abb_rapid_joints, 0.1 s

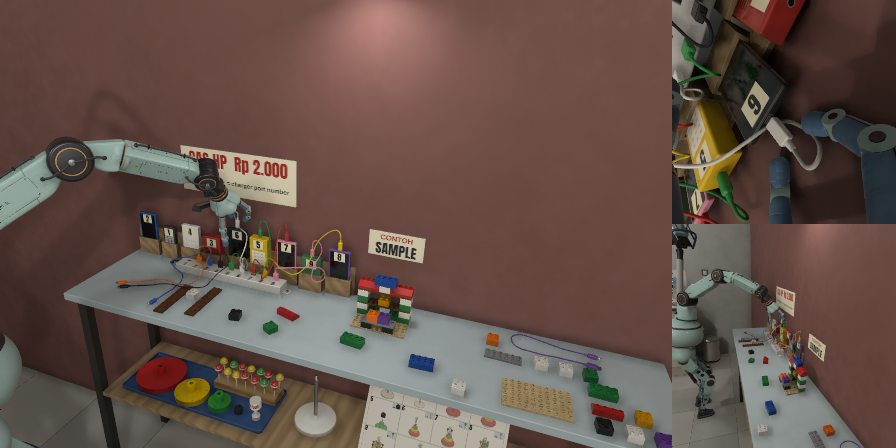R joints 49 48 58 39 44 -58, 569 -514 195, 59 -12 -80, 78 -15 60, 82, tips 0 -93 142, 25 10 145, -25 10 146. Torso joints 282. Base. Camera -843 -1049 829, 91 13 -39, 16 -99 4
MoveAbsJ [48.6,48.1,57.6,39.1,44.2,-58.3], vmax, fine, tool0;
g_MoveTo 81.6;
Set_thumb [0.0,-92.7,142.1];
Set_index [25.0,10.3,145.1];
Set_middle [-24.8,9.8,145.6];
Set_torso [281.6];
Set_base [0.0,0.0,0.0];

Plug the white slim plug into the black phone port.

MoveAbsJ [48.1,48.7,56.0,38.5,44.5,-57.4], vmax, fine, tool0;
g_MoveTo 97.0;
Set_thumb [0.0,-92.1,142.3];
Set_index [30.1,27.6,148.1];
Set_middle [-27.7,26.1,148.6];
Set_base [0.1,0.1,0.0];
